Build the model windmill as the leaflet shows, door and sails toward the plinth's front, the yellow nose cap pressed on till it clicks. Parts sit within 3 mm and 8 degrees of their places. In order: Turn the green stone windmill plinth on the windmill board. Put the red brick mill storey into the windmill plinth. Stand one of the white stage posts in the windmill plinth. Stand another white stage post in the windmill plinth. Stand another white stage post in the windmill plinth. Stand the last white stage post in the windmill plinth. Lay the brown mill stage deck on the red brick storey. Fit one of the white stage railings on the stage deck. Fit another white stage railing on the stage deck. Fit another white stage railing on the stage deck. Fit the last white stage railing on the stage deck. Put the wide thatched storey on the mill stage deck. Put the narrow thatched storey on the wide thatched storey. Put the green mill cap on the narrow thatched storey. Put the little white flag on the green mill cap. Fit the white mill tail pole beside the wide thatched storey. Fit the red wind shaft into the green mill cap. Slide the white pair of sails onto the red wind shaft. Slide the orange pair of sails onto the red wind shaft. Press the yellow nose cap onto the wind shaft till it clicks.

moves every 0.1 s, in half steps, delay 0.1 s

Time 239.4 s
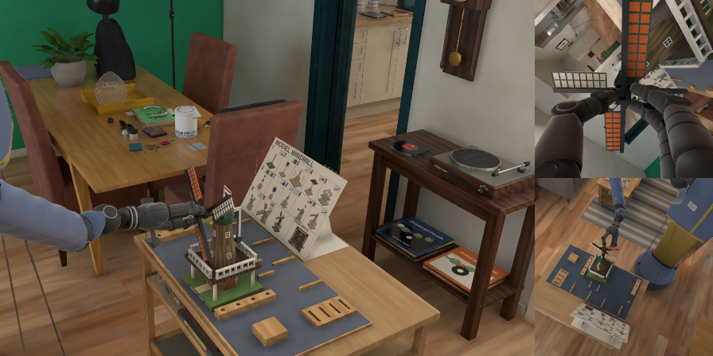C526 R457708611577524559443566549020t500477676i515520678m485520677e373621476

R505500510500504500500
hold
hold
hold
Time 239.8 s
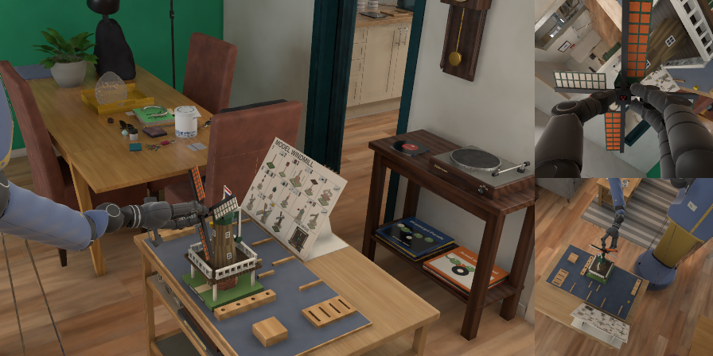C526 R458708612579524557444565550020t500477676i515520678m485520677e376623477

hold
hold
hold
R496496502
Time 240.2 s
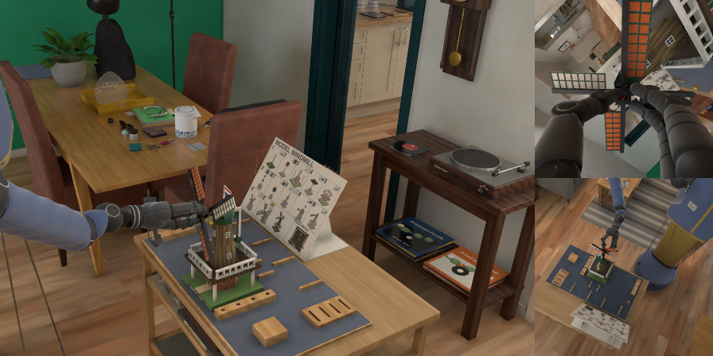C526 R458708612579524557444566550020t500477676i515520678m485520677e376623477

hold
hold
hold
Rt500507498i500495498m500495498
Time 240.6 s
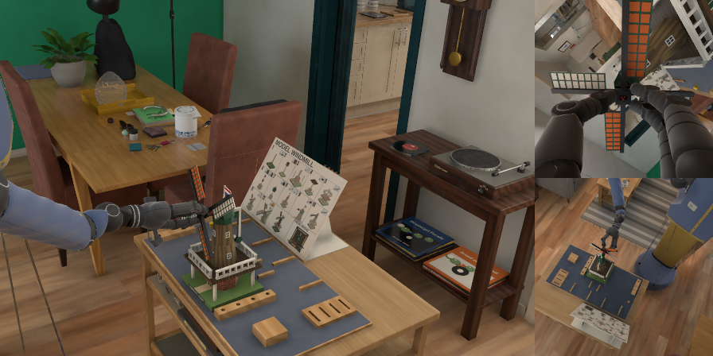C526 R458708612579524557444566550020t500477676i515520678m485520677e376623477

Rt500501500i500499500m500499500
Rt500498500i500502500m500502500
Rt500497500i500503500m500503500
Rt500496500i500504500m500504500
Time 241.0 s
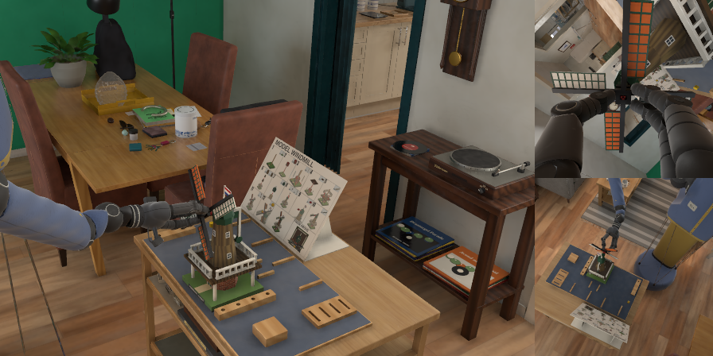C526 R458708612579524557444566550024t500475676i515521678m485522678e376623477

Rt500495500i500507500m500505500
Rt500497500m500505500
hold
hold
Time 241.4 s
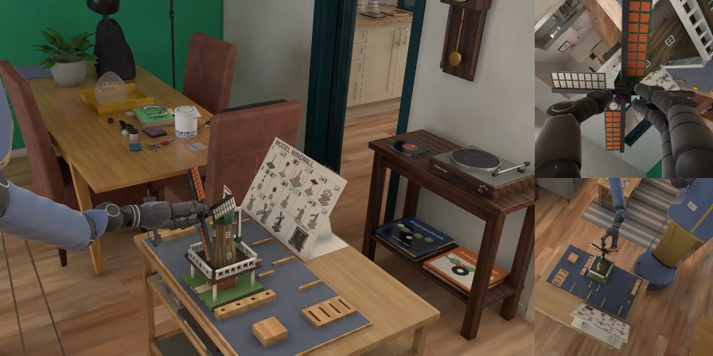C526 R458708612579524557444566550035t500471676i515528678m485527678e376623477

hold
R496496500
R490494497499502497500
R485492491499502495500
R485488486500502493500
R494482482500502493500
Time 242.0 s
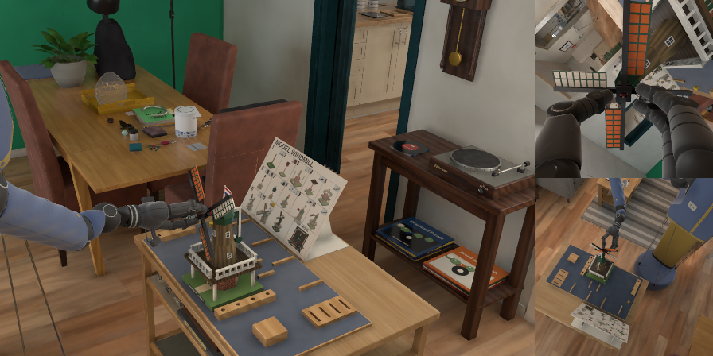C526 R457708611579523556445567551035t500471676i515529678m485528678e375623477

R507474481
R513476487
R513484494
R512492503
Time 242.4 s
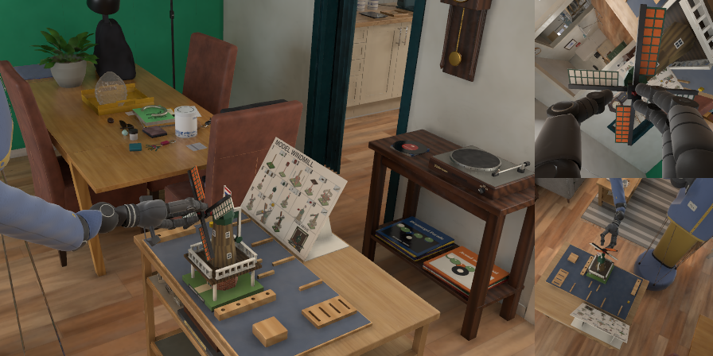C526 R458704607581520556448568551035t500471676i515529678m485528678e372620475

R510496506
R506496506
R502496504m500501501
R500498504
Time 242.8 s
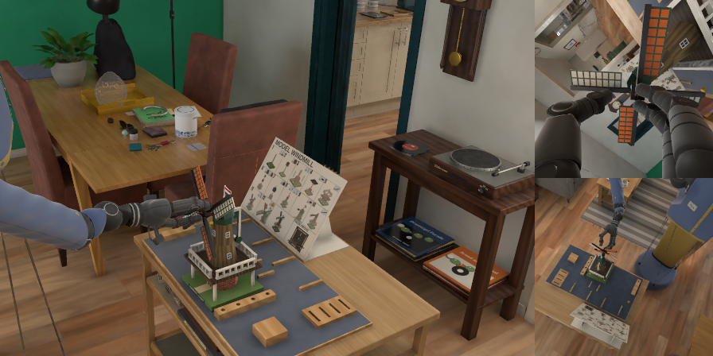C526 R460703607580520556448568551035t500471676i515528678m485528677e372620475

R496498502
R489496496m500502501
R473490486
R465488481
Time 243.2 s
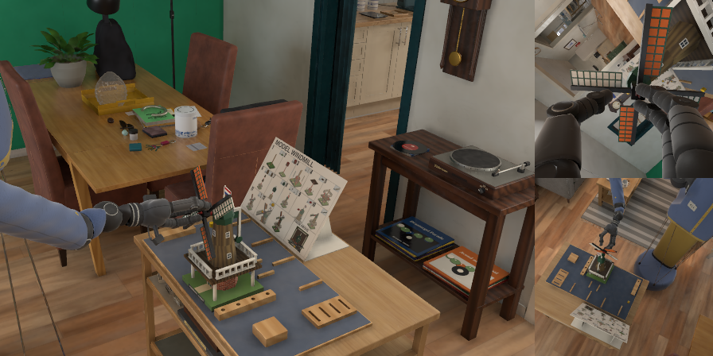C526 R459703607580520556447568551035t500471676i515528678m485528678e372620474

R468490483m500500499
R478492489
R490496497
hold
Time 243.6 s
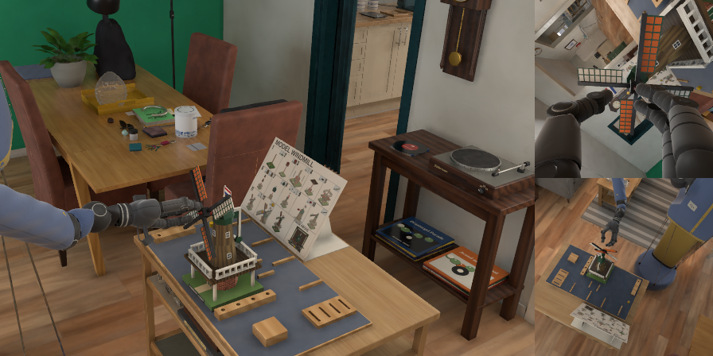C526 R454701603581520555448568551035t500471676i515528678m485529678e367617472

Rm500500501
hold
R492498505i500499500m500501500
R487500511498500503500t500506499i500494499m500496499
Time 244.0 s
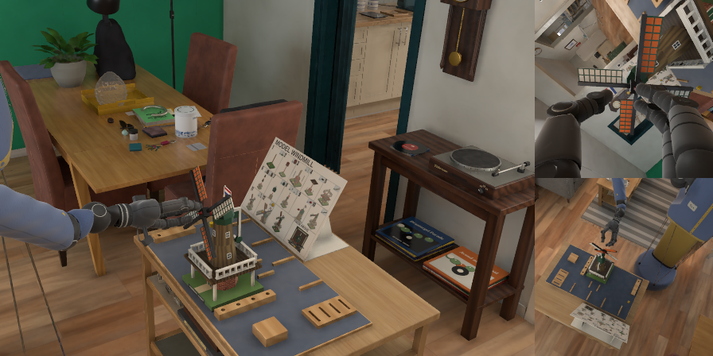C526 R454701603581520556448568551035t500471676i515528678m485529678e367617472

R475506522495500509500t500502500i500497500m500497500
R461512537490500513500t500506499i500495499m500494499
R447518552487498518500t500499500i500501500m500499500
R434526567486498524500
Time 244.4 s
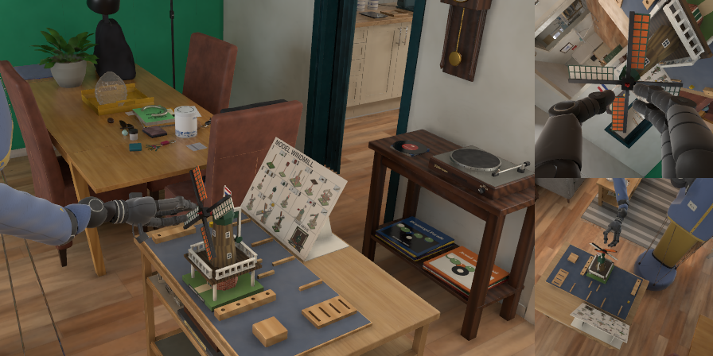C526 R449704608579527555444567548029t500474676i515525678m485526678e368618473

R433532576483498527500t500498501m500501501e544518524
R443536587481498531500
R462536587480498530500
R480536579482500526500
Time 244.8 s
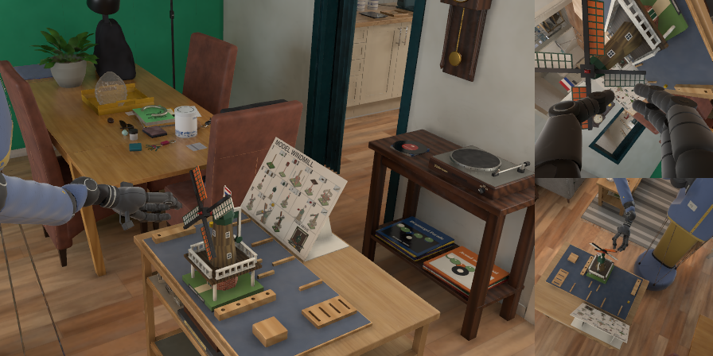C526 R437711623572547551431560541030t500473676i515526678m485526678e378623478

R494532571484500523500
R504530568487498522500
R513528564488498521500e597474575
R519528561486500520500e609468591
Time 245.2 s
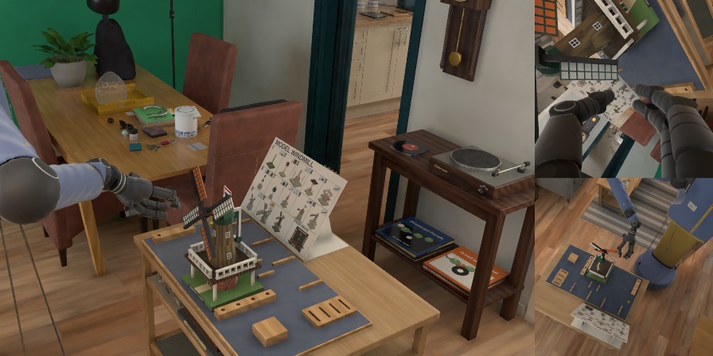C526 R435720640562564546421551534030t500473677i515526678m485526678e396627491

R523528563485500521500e611470607
R524530566485500521500e602486613
R525530567485500521500e587506611
R524530568484500523500e580508619
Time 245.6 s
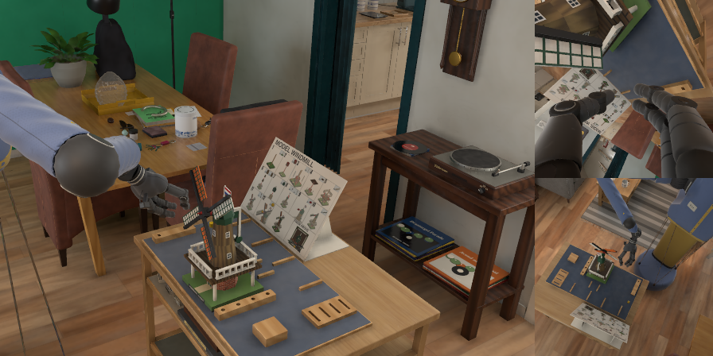C526 R439727653552576540415543530030t500473677i515526678m485526678e419624512

R524532573483502525500
R525534578483502525500
R528540585482502526500
R531544591480500525500
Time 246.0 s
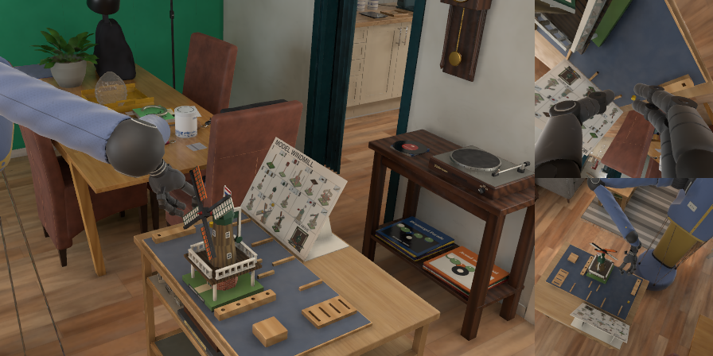C526 R445735668538587532409531526030t500473677i515526678m485526678e435625539

R533546597479500527500e551504652
R533548600480502530500e542504656
R532546601481502528500
R532546599481500528500
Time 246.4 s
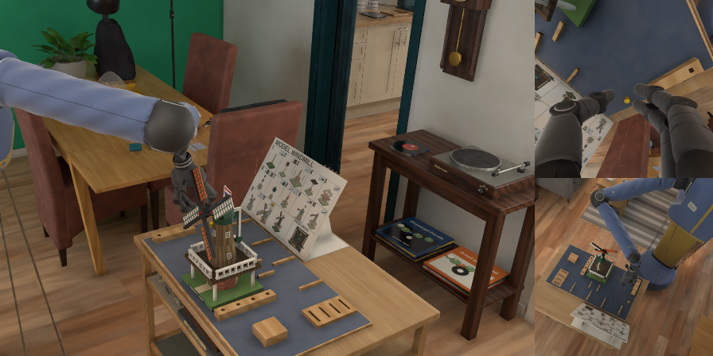C526 R452746688519596519404515523030t500473677i515526678m485526678e447625571

R531546596482500526500
R531550589482500522500
R525552576484500518500
R513546545491500511500
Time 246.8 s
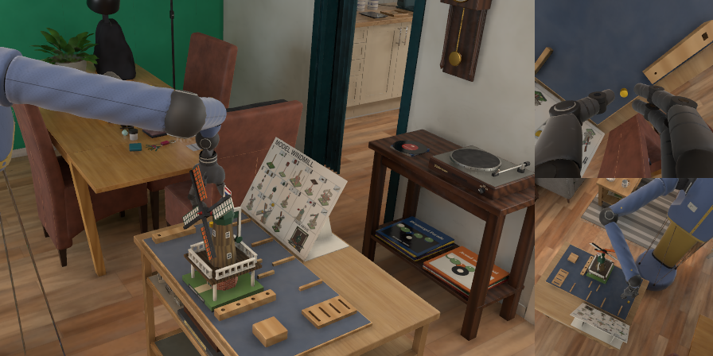C526 R459758708499600505402498522030t500473677i515526678m485526678e449631604

R502536515
R498518499
hold
hold
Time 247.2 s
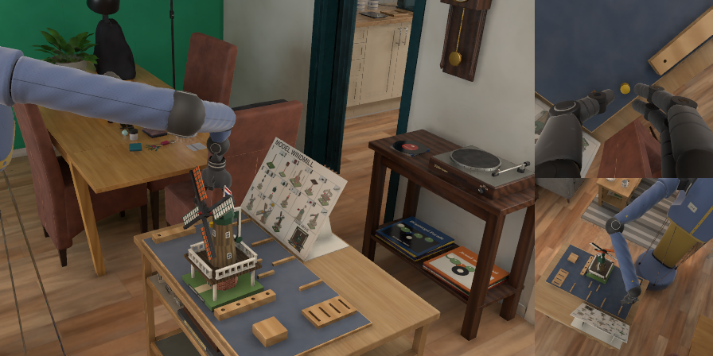C526 R461766714493600501403493522030t500473677i515526678m485526678e447636615

hold
R498510503
R496522502500502500500
R495530501
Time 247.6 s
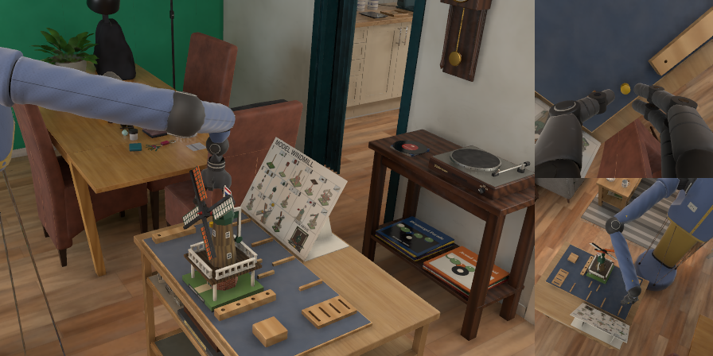C526 R461767714494600502403494522030t500473677i515526678m485526678e447637616

R496530500
R497524501
R497514501
R497506501
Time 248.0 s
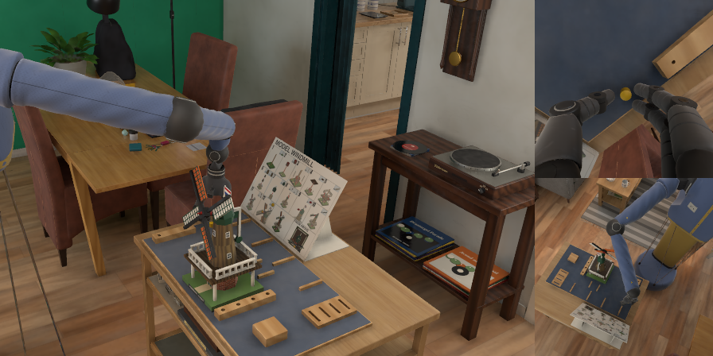C526 R460773714494600502403494523030t500473677i515526678m485526678e446641617

hold
hold
Rt500505500i500496500m500494500
hold
Ri500496500m500494500
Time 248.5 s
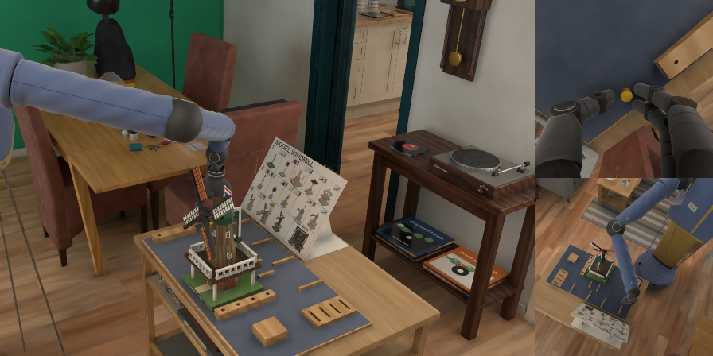C526 R461774714494600502403494523028t500474677i515525678m485525678e445641617

Rt500505500i500496500m500494500
Rt500505500i500496500m500494500
Ri500496500m500494499
Rt500505500i500496500m500494499
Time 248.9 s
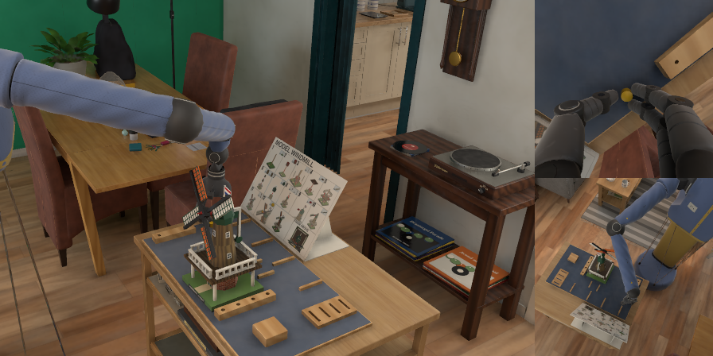C526 R461774714494600502403494523016t500480676i515520678m485517678e445641617

Rt500505500i500496500m500495500
Rt500500501i500496500m500495500
Rt500503498i500498499m500499499
Rt500508496i500494497m500495497
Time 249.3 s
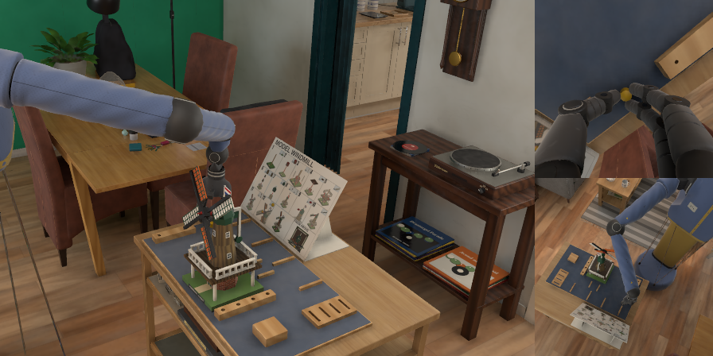C526 R461774714494600502403494523009t500483677i515517678m485512679e445641617

Rt500515494i500490496m500491496
R496490500t500515494i500489496m500491496e501494505
R497472501i500488496e504482500
R492448493502498497500i500486495e510472480
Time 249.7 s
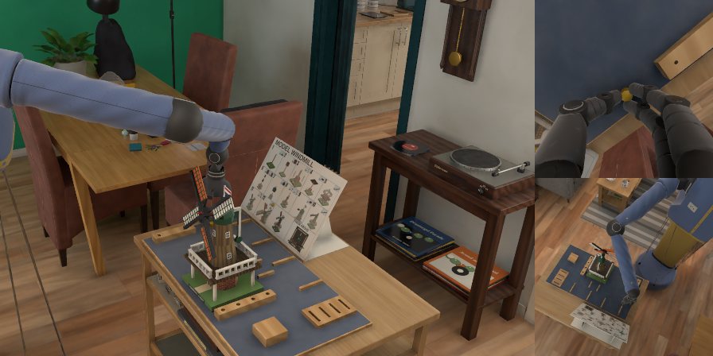C526 R460774714494600502403494523004t500486675i515517678m485508676e446641617

R485432479504496493500m500496499e513462447
R470426456508490486500i500485494
R456432434513484478500
R448436420517482473500
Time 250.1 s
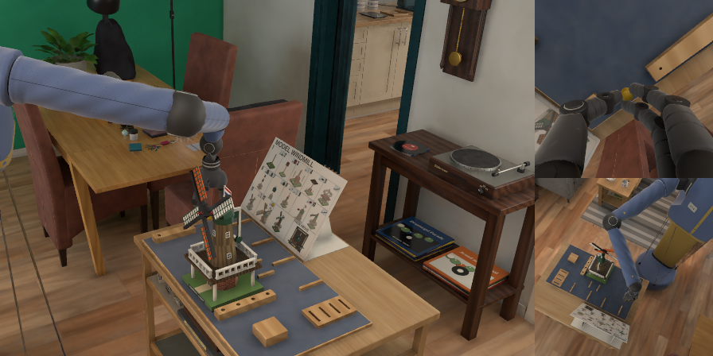C526 R457761709500600505402499519003t500486675i515518678m485507676e448632606

R442438414518480471500
R441436413517478468500
R439436412515478467500e478472363
R439436412513480466500
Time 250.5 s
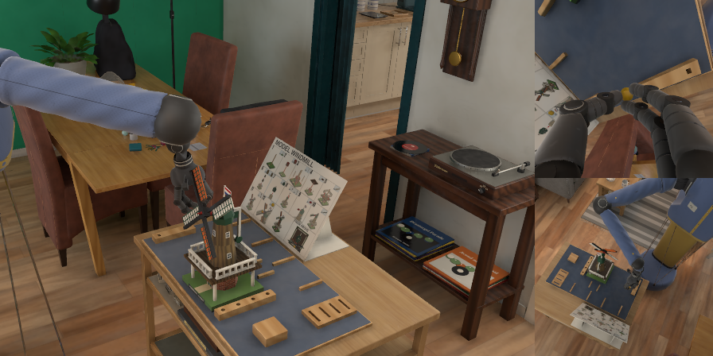C526 R447747691521596519402520506003t500486675i515518678m485506676e448625576

R441436413512480465500i500484494m500499500
R447442414511482467500e452490363
R462452423509486470500e447492370
R475460433507488474500e437506364
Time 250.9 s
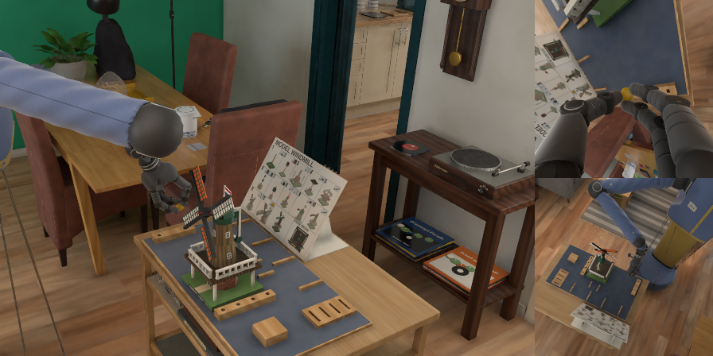C526 R435734672541586532411544495003t500487675i515518678m485506676e440621548

R482466440506488475500e418522357
R491472445506490478500e404528358
R499474451505492480500
R503476453505492480500
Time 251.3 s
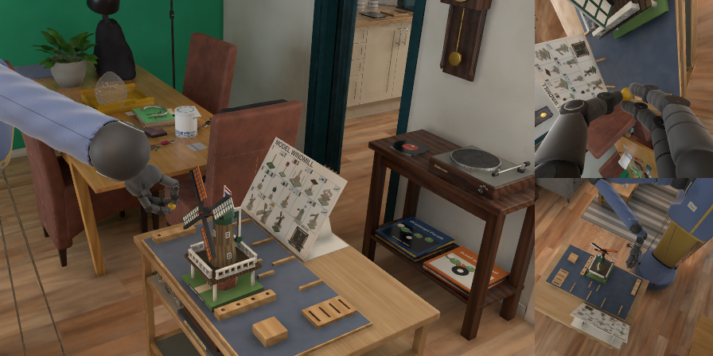C526 R432727660551577538419558491002t500487675i515518678m485505676e426623522

R506476452505492480500
R511476446505492480500
R518476443506492478500
R521478442506492475500
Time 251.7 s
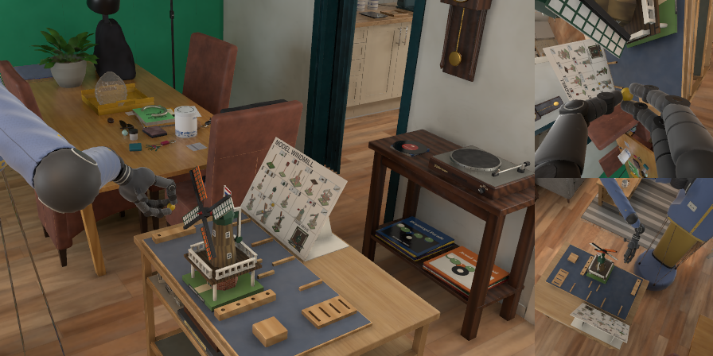C526 R433721647560567543430570488002t500487675i515518678m485505676e406628500

R523474430506492471500
R530468411507490462500i500483493m500501500e398478422
R535462395505490456500e397464426
R537460389506492455500e403460437
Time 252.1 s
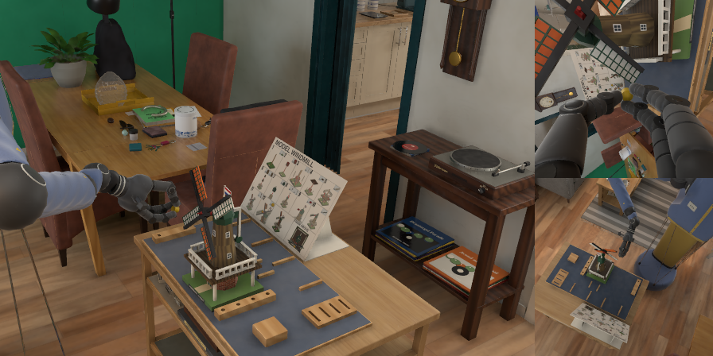C526 R438715632569553549446583486002t500487675i515518678m485506676e386627484

R537464396505494456500
R537470412503496460500i500485494
R535482446501496471500
R530494485i500484493m500501501
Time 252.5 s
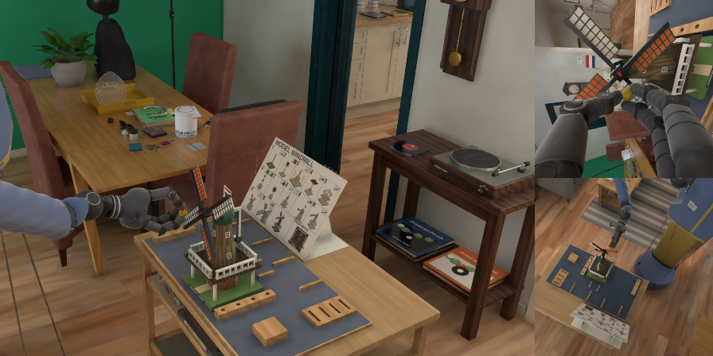C526 R446706610579530554473595486002t500487675i515518678m485506676e370620474

R520502505
hold
R499498502501502498500
hold
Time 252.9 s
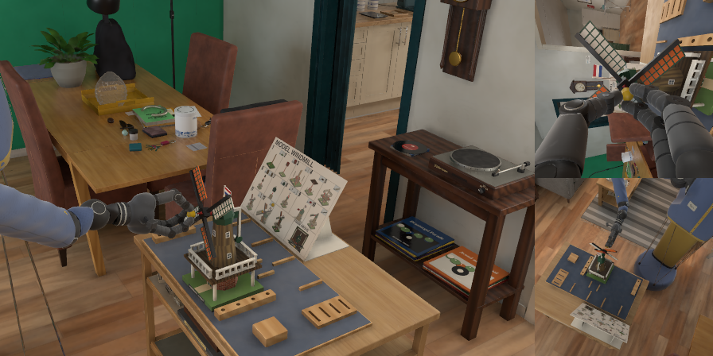C526 R451706608580525555479597487002t500487675i515518678m485506676e370620474

hold
R502498501500498500500
R508498502501496498500
R509498505501496498500
